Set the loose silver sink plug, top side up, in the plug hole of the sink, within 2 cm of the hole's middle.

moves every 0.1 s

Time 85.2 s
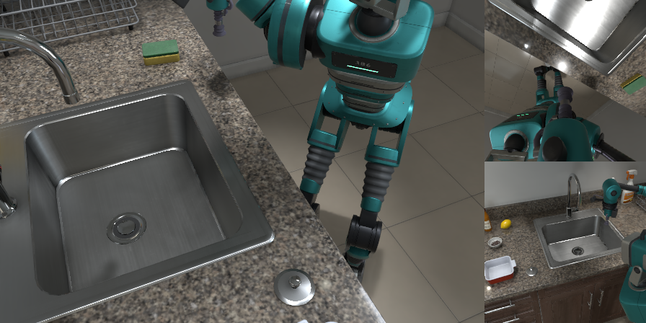C546 R485607436500600500408500540040e467582501

hold
R496503509499501499500
R490508522498502496500
R484514533497502494500
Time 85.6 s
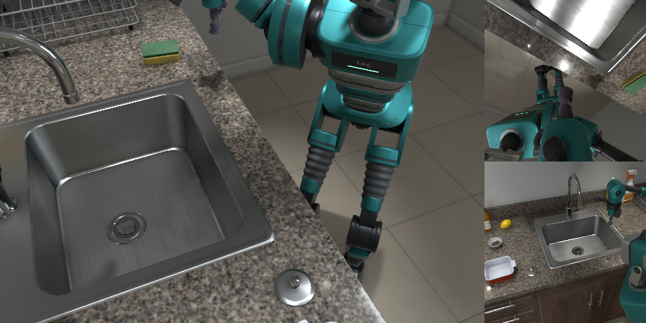C546 R482610443504600498409505541040e464587505

R481519538496502492500
R483519534496502492500
R487517526496502494500e485551514
R491514518497502495500e493537512
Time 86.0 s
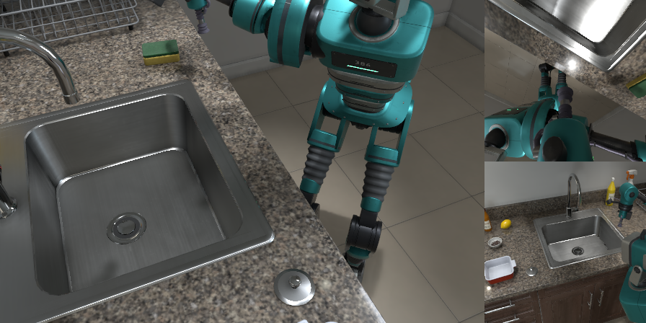C546 R475618456515598490411518543040e454612515

R495511511498501496500e499521510
R496509507498500497500e501514508
R497507505498500497500e501512507
R498507504498500497500e502509508
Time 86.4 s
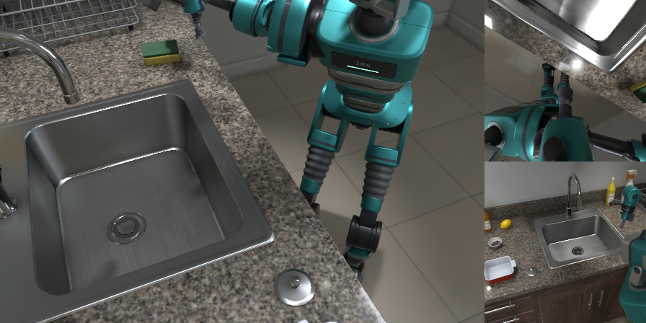C546 R474621459520597486413524543040e454620519

R498508503498500497500e504506511
R499512501497500496500e510500519
R500519497494499493500
R504524486492499490500
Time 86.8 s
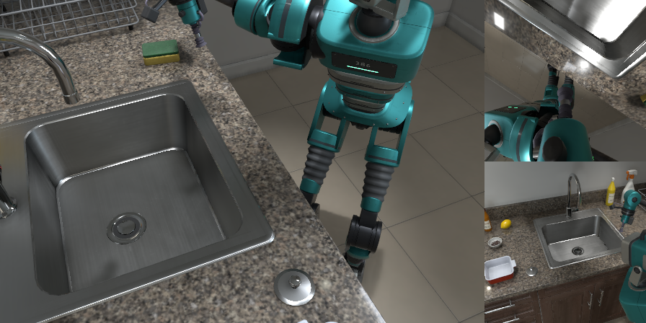C546 R474628458529594480415535540040e459621527

R509526472491499489500
R513524461491498490500
R517520457493497491500
R518515454495497492500
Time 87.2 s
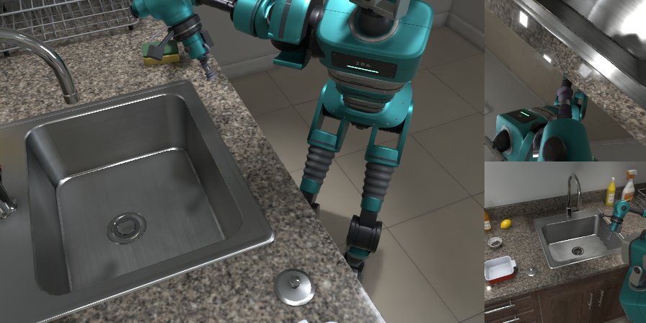C546 R480638441543586471420551532040e455625521

R518511452497498493500
R519509452499499494500
R519507452501499496500e488525438
R518504452503499497500e495519436
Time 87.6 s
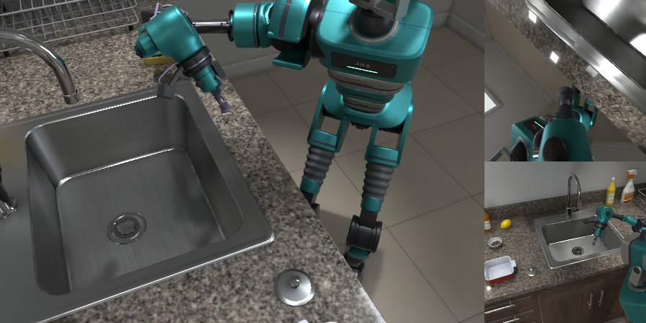C546 R488642420550582473424557530040e447637495

R518502452505499498500
R519502451507500500500
R519501451509501503500
R519501451510502507500
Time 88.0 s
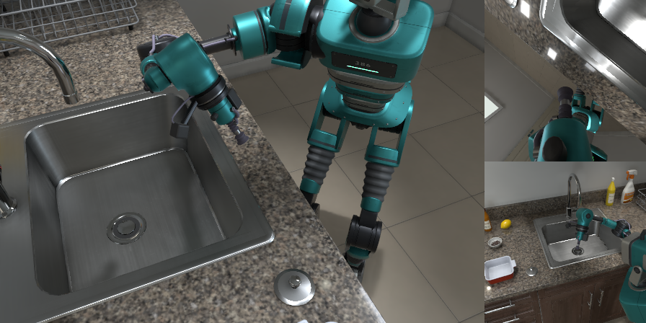C546 R496643398549586483423552537040e450640465

R519503452511503510500
R519505453509503512500
R519507453507503515500
R519509453504502516500
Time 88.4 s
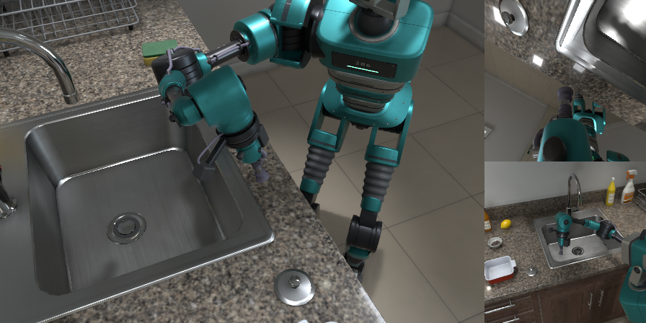C546 R505645377531595494416530545040e463633440

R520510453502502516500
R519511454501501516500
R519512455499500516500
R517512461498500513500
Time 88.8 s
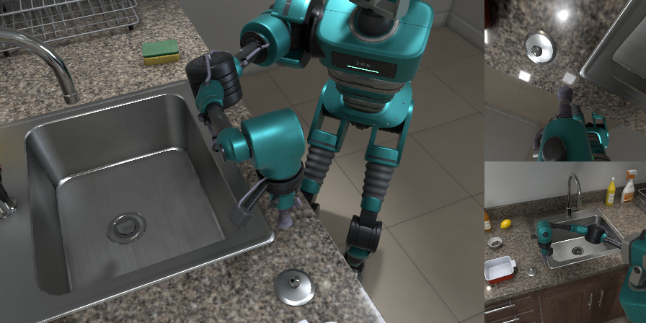C546 R513651357508600495412509546040e482625423

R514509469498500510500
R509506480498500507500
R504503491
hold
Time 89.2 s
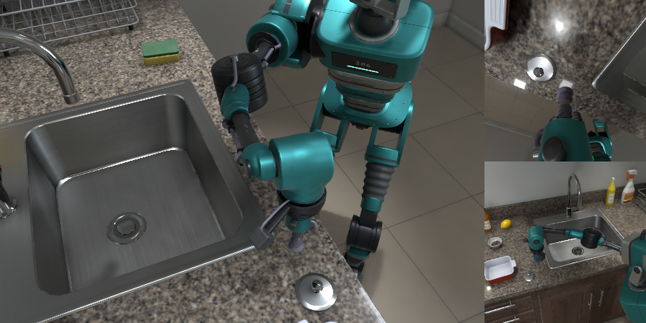C546 R516653350500600493411503546040e494623418

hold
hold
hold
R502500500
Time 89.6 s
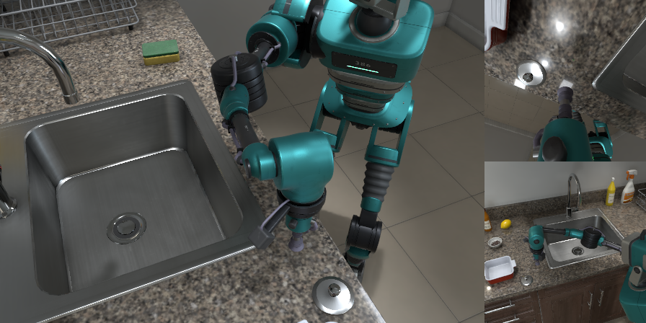C546 R516653350500600493411503546040e494623418

R510502497
R519504494
R525507493
R526509492499500500500
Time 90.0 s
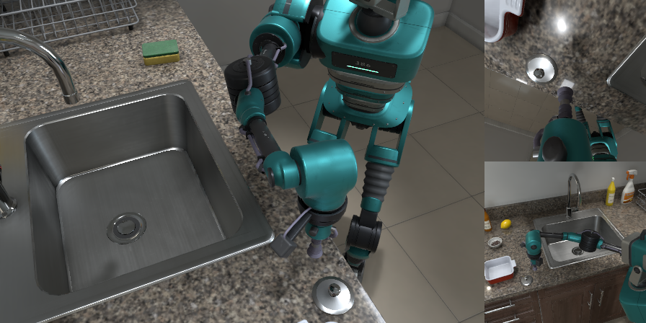C546 R525655347500600493411503546040e500623416

R522511492
R516513493499500499460
R508516493
R502519493500500500500
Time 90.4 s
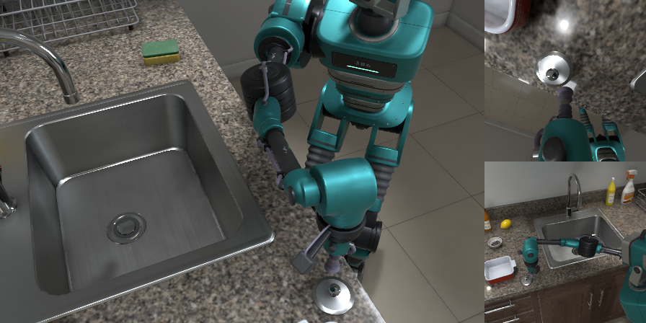C546 R531661344501600492411504546000e507625413

R500517493
R501515494
R500512496
R500509498
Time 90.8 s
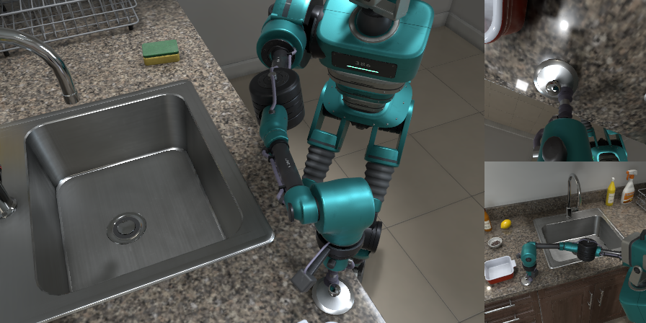C546 R531668342500600492411504546000e511628413

hold
hold
R500495500
R500486501
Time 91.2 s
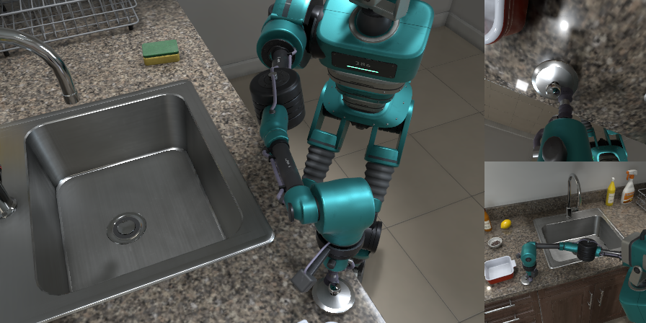C546 R531666342500600492411504546000e511628413

R497476505
R495473509
R496482507
hold
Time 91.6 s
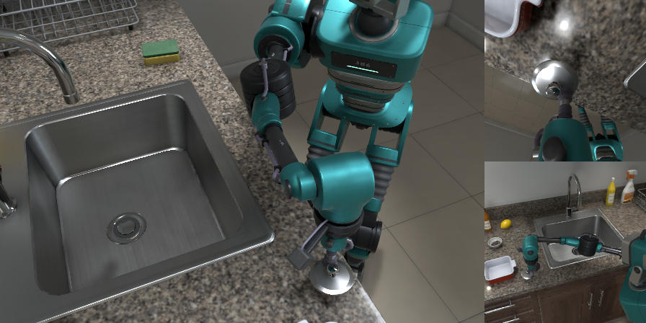C546 R529657345500600492411504546000e507624414

hold
hold
R488498509500503500500
R475496518500507500500
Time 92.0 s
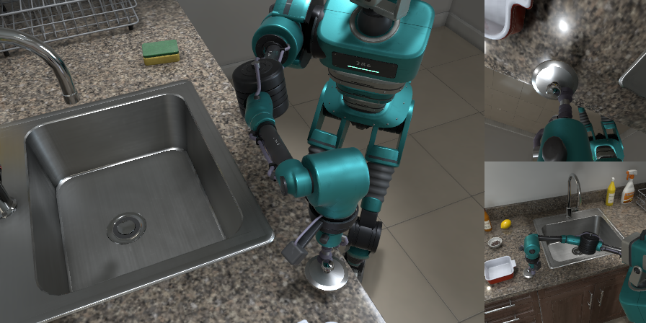C546 R526657347500600492413504549000e503624414

R464496525501509499500
R461497528501510499500
R459498529501511500500
R458500529502511500500
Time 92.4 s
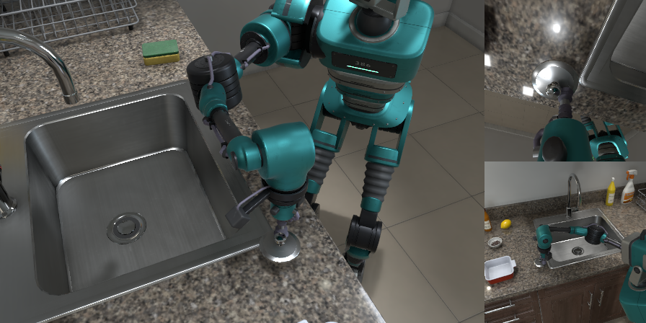C546 R508656359499600492422504562000e482626423

R458503529502511499500
R458506529501511499500
R458508528501511499500
R459509528501511500500
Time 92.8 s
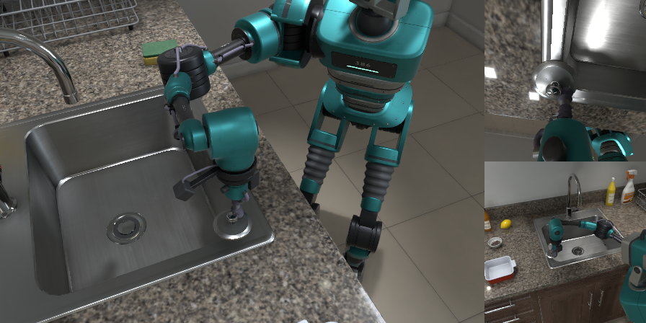C546 R490659372499600494433504574000e466629436

R459512527501511500500
R460514526501511500500
R460516526502511500500
R461518526501511500500
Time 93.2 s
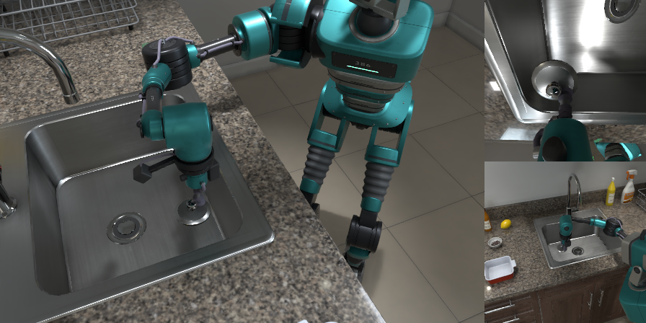C546 R472665384498600496447503585000e456633451

R462521525501511499500
R462522524501511499500
R463524524501511500500
R464526523501510500500
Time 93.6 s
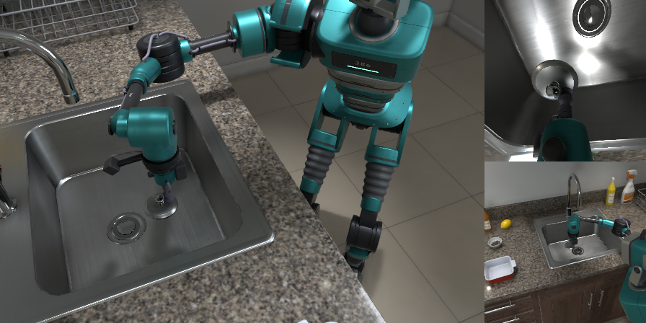C546 R455676395499600497462502592000e450637464

R465527523501511500500
R465528522500511500500
R467530520500510500500
R469530519501510500500
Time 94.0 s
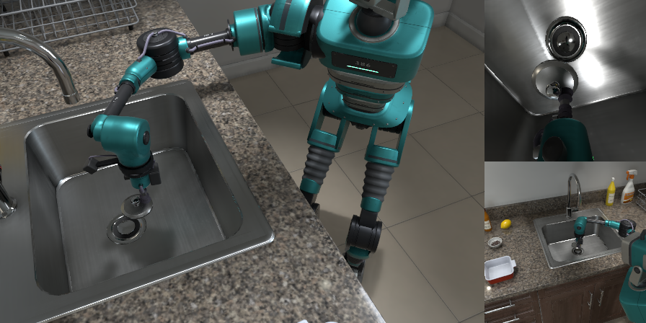C546 R440689404499600498477501597000e448641474

R475525516501509500500
R482518511500506500500
R490510506500503501500
hold
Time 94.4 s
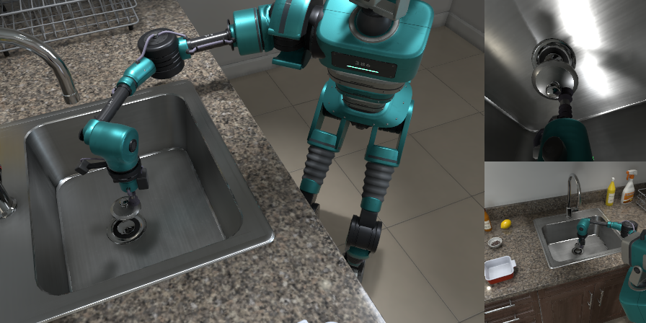C546 R433696409498600499485501599000e448643477

hold
hold
R497511497
R495522494
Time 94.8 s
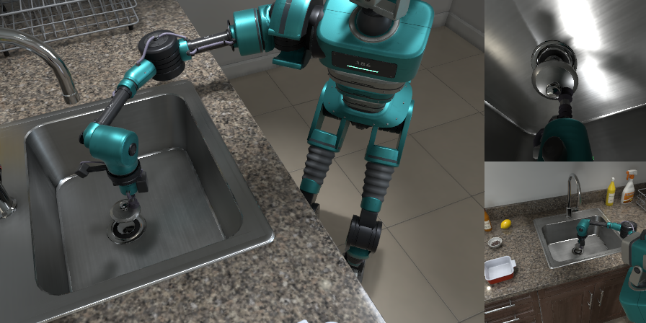C546 R432699408499600499485500599000e448644476

R495525494
R496524496499500500500
R498519498
R500513499
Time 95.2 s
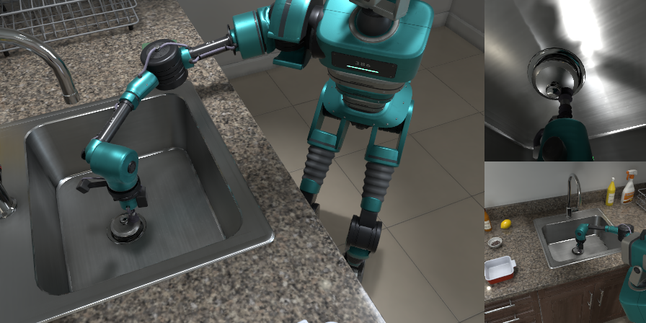C546 R431709406499600499485501599000e449648473

R500509500
R500506500
R500503500
hold
hold
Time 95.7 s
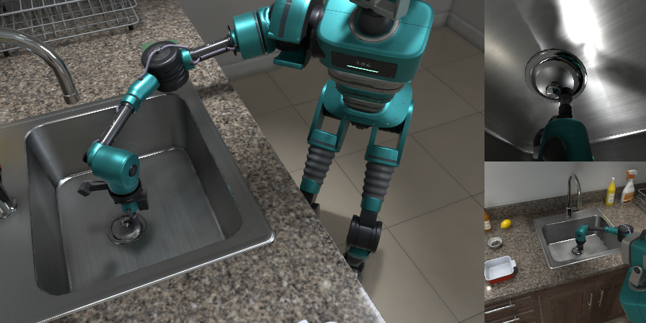C546 R431710406499600498485501599000e450649473

R500501500500500500530
hold
hold
hold
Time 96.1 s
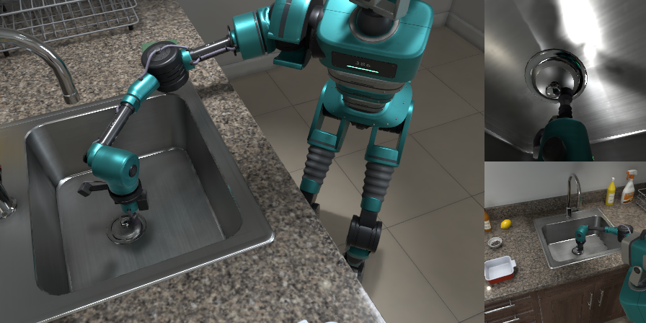C546 R431711406499600498485501599040e450649473

hold
hold
R500498501
R501495501
R503487502
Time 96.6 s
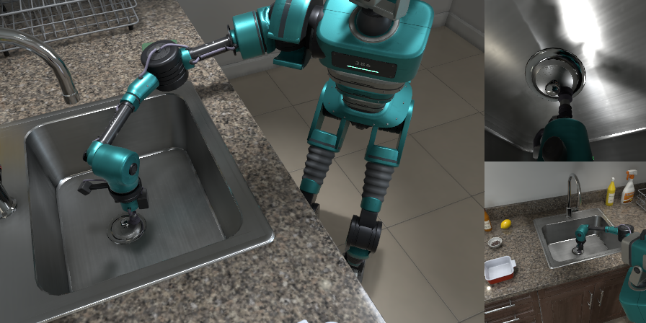C546 R431709406499600499485501599040e450649473

R506478504
R509469507
R511461509e495481515
R512459510
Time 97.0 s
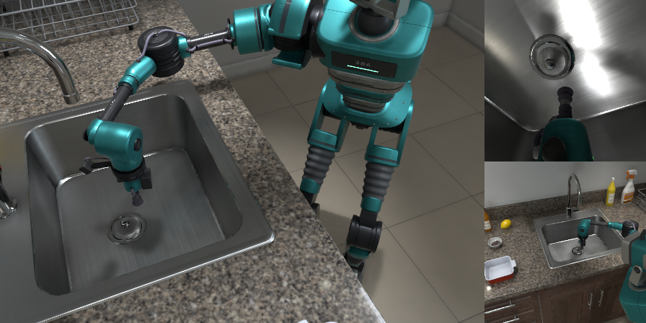C546 R435694410498600498485502599040e448643479

R511462510
R508474507
R503489503
hold
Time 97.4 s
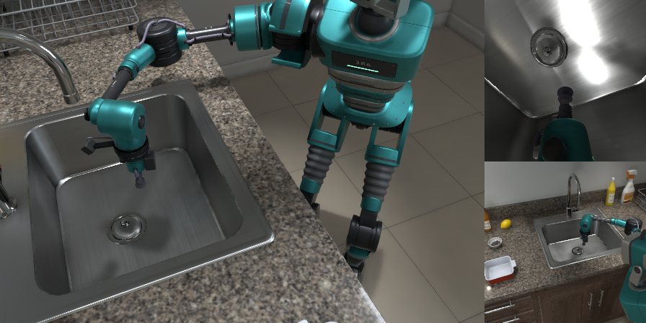C546 R438685412498600498485502599040e447639483

R500500500
hold
hold
hold
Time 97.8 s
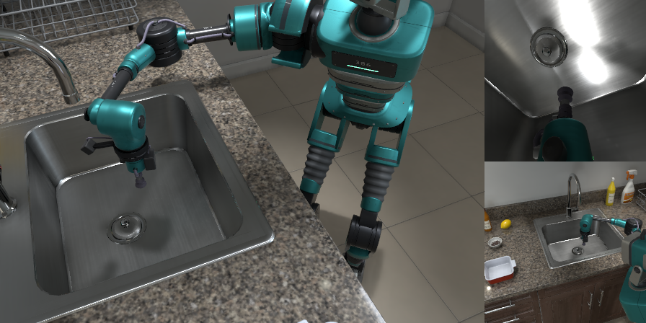C546 R438685412499600498485501599040e447639483

hold
hold
hold
